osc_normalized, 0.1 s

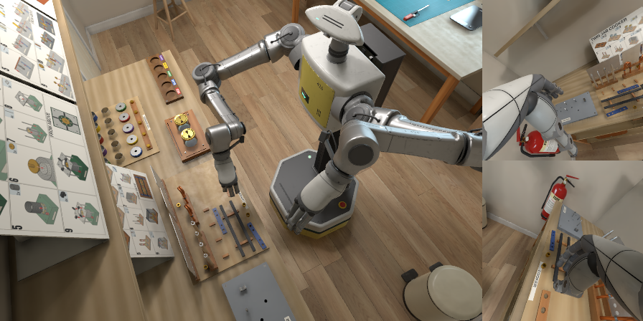R 543 133 966, -1 -1 -100, 23 97 -1, 28, tips 15 29 134, 26 73 136, 7 73 135, -10 43 71. L 425 441 1285, 0 0 -100, -97 -26 0, 104, tips 9 10 133, 25 -112 135, 6 -113 136, -11 -113 131. Base. Camera 652 682 2061, -14 -50 -85, -91 40 -8

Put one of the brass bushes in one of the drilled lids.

[-0.023, 0.087, -0.071, 0.000, 0.000, 0.000, 0.46, 0.000, 0.000, 0.000, 0.000, 0.000, 0.000, 0.000, 0.000, 0.000, 0.000, 0.000, 0.000, 0.000, 0.000, 0.000, 0.000, 0.000, 0.000, -1.00, 0.000, 0.000, 0.000, 0.000, 0.000, 0.000, 0.000, 0.000, 0.000, 0.000, 0.000, 0.000, 0.000, 0.000, 0.000]
